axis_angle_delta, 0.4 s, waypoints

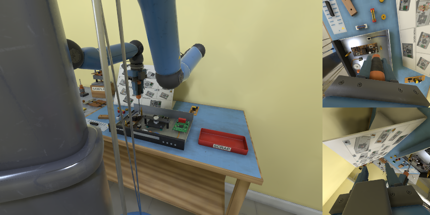R 517 -402 242, 59 54 -60, -75 8 -66, 50. L 438 -215 165, 0 0 -100, 54 -84 0, 30. Base. Camera -338 -132 436, 87 -24 -43, -26 -96 1

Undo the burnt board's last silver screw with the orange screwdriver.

right position: -0.1 0.1 0.0
left position: 0.0 0.0 -0.8; rotation: 0.00 0.01 -1.00 15.8; gripper: 0.0
base: 0.0 0.0 0.0
